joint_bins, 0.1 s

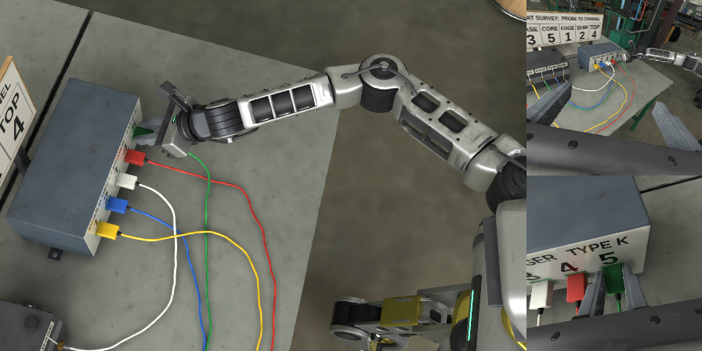R joints 78 38 -88 68 -132 43 48, 702 -261 60, 75 0 -66, 0 -100 0, 24. L joints 8 59 65 131 -56 93 1, 266 298 373, 63 -70 -33, -74 -67 1, 110. Torso joints 392. Camera 460 249 1108, -1 -42 -91, -97 -23 11

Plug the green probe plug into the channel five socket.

128 128 128 128 128 128 128 0 128 128 128 128 128 128 128 255 128
